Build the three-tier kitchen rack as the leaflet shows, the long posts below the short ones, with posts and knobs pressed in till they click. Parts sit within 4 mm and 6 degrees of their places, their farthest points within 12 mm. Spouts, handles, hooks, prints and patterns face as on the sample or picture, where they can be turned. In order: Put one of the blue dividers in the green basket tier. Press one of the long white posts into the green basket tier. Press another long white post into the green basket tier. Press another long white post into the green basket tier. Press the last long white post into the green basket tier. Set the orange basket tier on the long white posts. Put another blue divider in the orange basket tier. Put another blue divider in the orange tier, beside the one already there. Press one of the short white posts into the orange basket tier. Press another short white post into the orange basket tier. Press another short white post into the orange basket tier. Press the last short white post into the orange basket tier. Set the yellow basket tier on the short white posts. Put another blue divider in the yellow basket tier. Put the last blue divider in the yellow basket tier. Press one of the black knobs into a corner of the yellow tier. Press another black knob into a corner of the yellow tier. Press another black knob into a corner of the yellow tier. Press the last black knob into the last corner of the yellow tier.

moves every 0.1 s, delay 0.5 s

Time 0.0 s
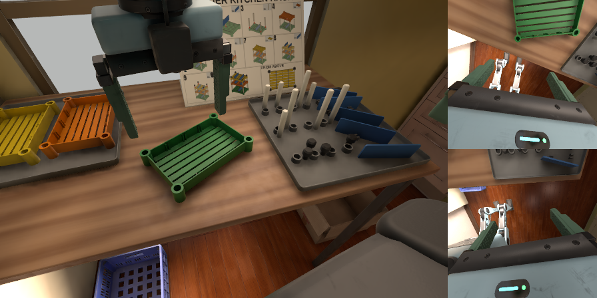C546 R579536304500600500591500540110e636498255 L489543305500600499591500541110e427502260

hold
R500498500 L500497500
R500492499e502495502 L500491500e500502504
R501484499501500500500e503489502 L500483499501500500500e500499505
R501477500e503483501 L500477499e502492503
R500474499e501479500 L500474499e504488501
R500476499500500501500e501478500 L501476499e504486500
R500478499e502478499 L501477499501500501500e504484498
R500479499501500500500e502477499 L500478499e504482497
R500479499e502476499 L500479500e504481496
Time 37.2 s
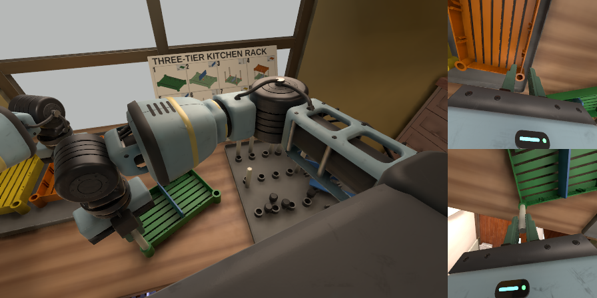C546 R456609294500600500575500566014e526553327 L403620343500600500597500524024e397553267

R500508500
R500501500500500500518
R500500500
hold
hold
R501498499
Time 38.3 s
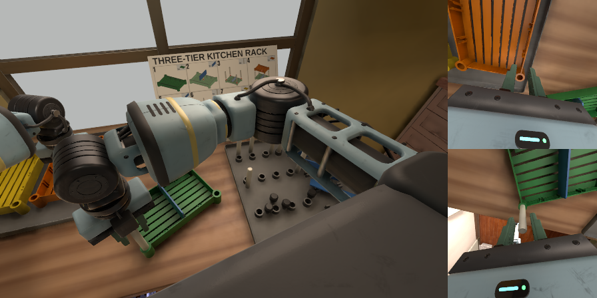C546 R457609293500600500575500566032e527553327 L403620343500600500597500524024e397553267

R521488520500495500500
R531493529499493500500
R537495535500492500500
R541497538500491500500
R541499538500490499500
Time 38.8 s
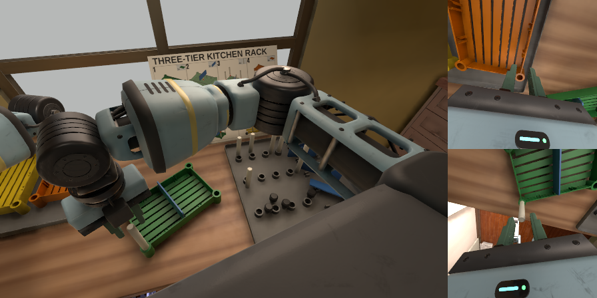C546 R457598294500600500575500566032e527547328 L403620343500600500597500524024e397553267

R541500538500491499500e549498505
R540500538500491500500
R541500538500491500500
R541501538500491499500
R540501538500491499500
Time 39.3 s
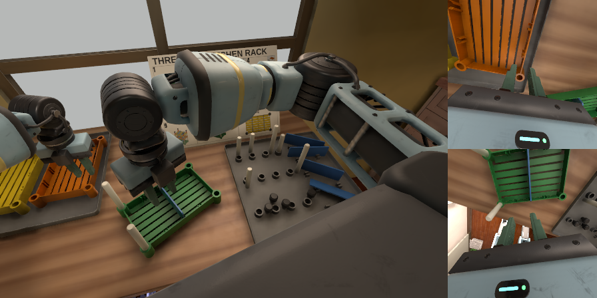C546 R476594312499600500564501577032e553546335 L403620343500600500597500524024e397553267

R540501538500491500500
R540502538501491500500e537498491
R540503538501491500500
R540503539500491500500
R540503539500490500500
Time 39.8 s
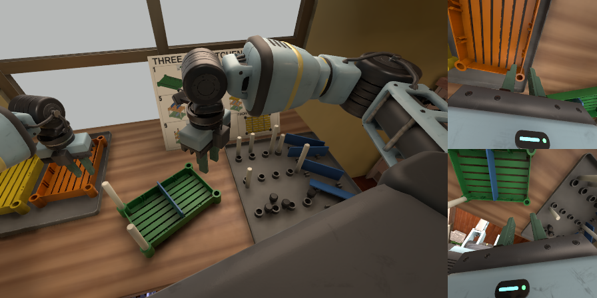C546 R496594330500600499552501586032e574546334 L403620343500600500597500524024e397553267

R540503538501490499500
R540504538501491499500
R540505537500491500500e515498493
R538505535500491500500
R529505528501493500500
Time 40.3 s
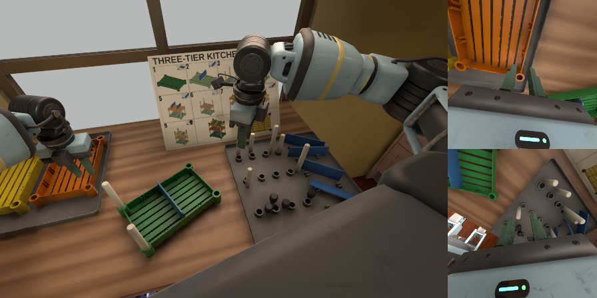C546 R519595351500600499536501593032e593546329 L403620342500600499597500524024e397553267

R519504519501495500500
R510503510
hold
hold
hold
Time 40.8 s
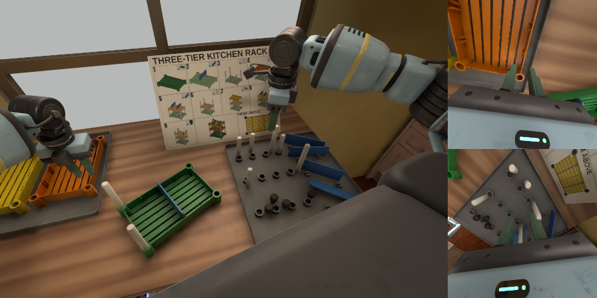C546 R542597373500600499518501598032e603546325 L403620342500600499597500524024e397553266

hold
R499509501
R498518503500500499500
R499524502
R499526501
R500525500
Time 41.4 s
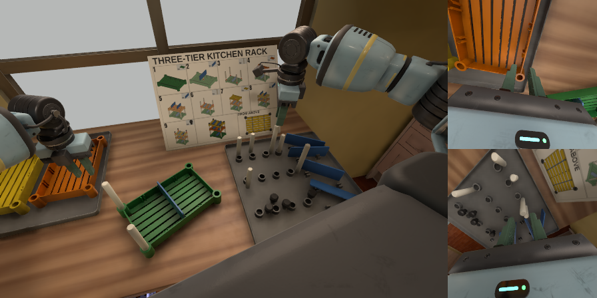C546 R546598377500600500515500599032e603547324 L403620342500600499597500524024e397553266

R500521500
R500512500
hold
hold
R500500500500500500468
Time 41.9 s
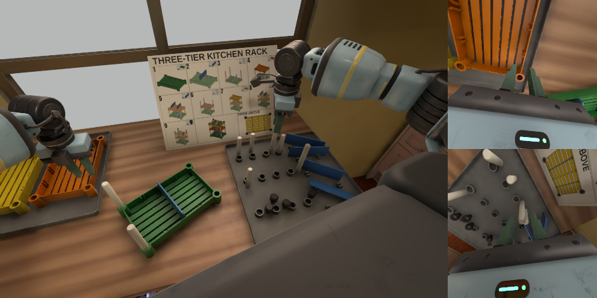C546 R546608377501600500515500599032e602550325 L403620342500600499597500524024e397553266

hold
hold
hold
hold
hold
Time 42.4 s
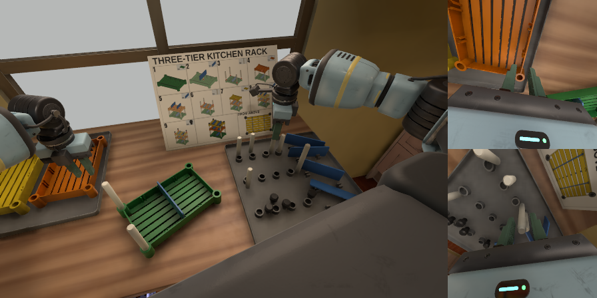C546 R546613377501600500515500599032e602552325 L403620342500600499597500524024e397553266

R500490500
R499478499e501489500
R497464499e500484500
R494456497e497483502
R487455495
R481462493
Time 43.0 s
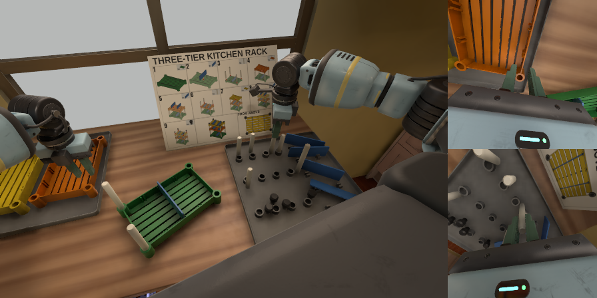C546 R546613377501600500515500599014e602552325 L403620342500600499597500524024e397553266

R480472494
R481482494
R474487492
R464489489
R455494487e471494510
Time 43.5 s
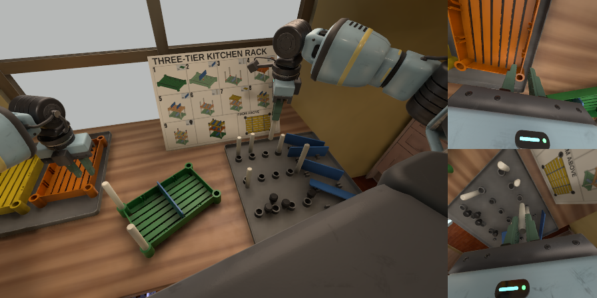C546 R541593376501600500515500599014e600545326 L403620342500600499597500524024e397553267

R450500486
R449505485
R450511484
R451514485
R451516486e462504504
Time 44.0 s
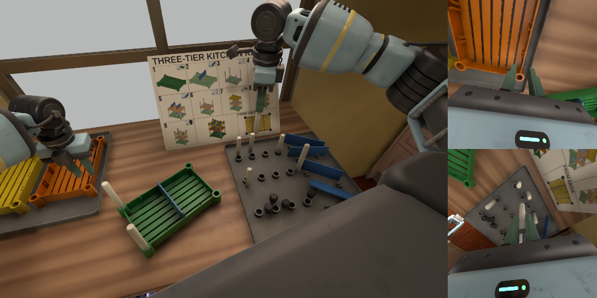C546 R526584371501600500515500599014e591542330 L403620342500600499597500524024e397553267

R452518486
R453519486
R459519487
R466517490
R478515494
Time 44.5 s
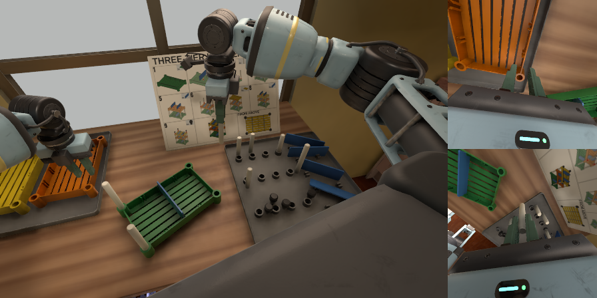C546 R498589363501600500515500599014e571542335 L403620342500600499597500524024e397553267

R489513497
R497509499
R499505500
hold
hold
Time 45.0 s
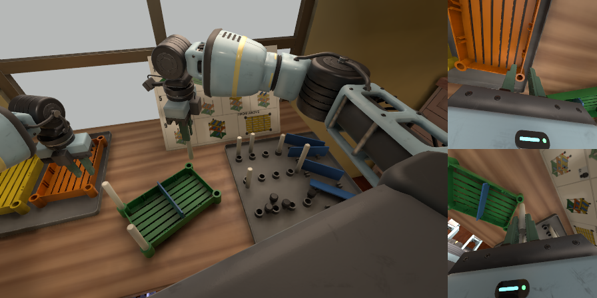C546 R476599356501600500515500599014e550547334 L403620342500600499597500524024e398553267

hold
R501500500
hold
hold
hold
R500506500
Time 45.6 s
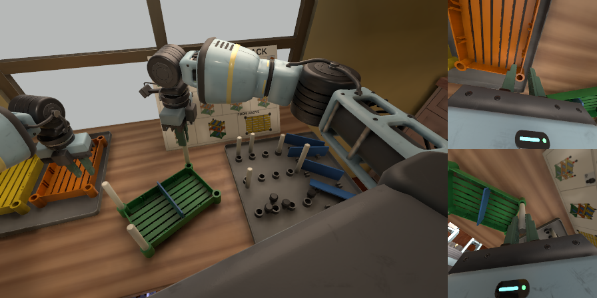C546 R475602356501600500515499599014e549549334 L403620343500600499597500524024e397553267

R501512500501500500500
R501515499
R500514500e500503500
R500514500
R500514501
R501514500
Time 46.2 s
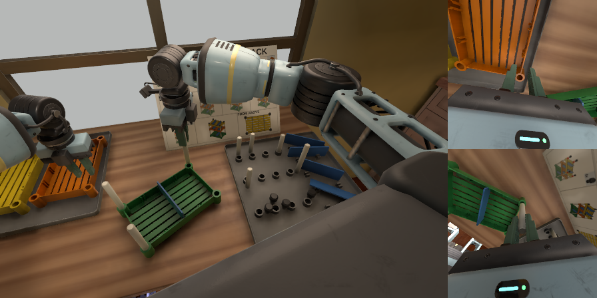C546 R475603356501600500515499599014e549549334 L403620343500600499597500524024e397553267

R501517501
R501518501
hold
hold
hold
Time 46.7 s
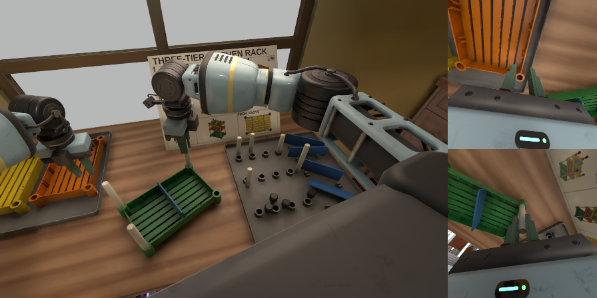C546 R475609356501600501515499599014e549552334 L403620343500600500597500524024e397553267

hold
R501509500
R500502500500500500518
R500500500
hold
